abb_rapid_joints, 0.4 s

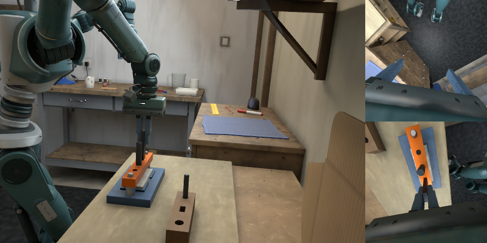R joints 19 126 -51 132 -79 48 147, 229 -445 150, 0 1 -100, -76 66 0, 10. L joints 111 28 -85 100 -69 101 -105, 409 79 352, 0 0 -100, 0 100 0, 110. Torso joints 437. Base. Camera -165 -1198 409, 56 80 -23, 83 -56 5
T_ROB_R: MoveAbsJ [18.7,125.8,-51.4,132.2,-78.6,48.0,146.7], vmax, fine, tool0;
T_ROB_R: g_MoveTo 9.6;
T_ROB_L: MoveAbsJ [110.9,28.2,-84.9,99.9,-68.9,101.0,-105.2], vmax, fine, tool0;
T_ROB_L: g_MoveTo 110.0;
Set_torso [437.5];
Set_base [0.0,0.0,0.0];

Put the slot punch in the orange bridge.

T_ROB_R: MoveAbsJ [19.1,126.0,-52.7,131.9,-78.4,47.1,145.6], vmax, fine, tool0;
T_ROB_R: g_MoveTo 0.2;
T_ROB_L: MoveAbsJ [110.9,28.2,-84.9,100.0,-68.9,101.0,-105.2], vmax, fine, tool0;
Set_base [0.0,0.1,0.0];
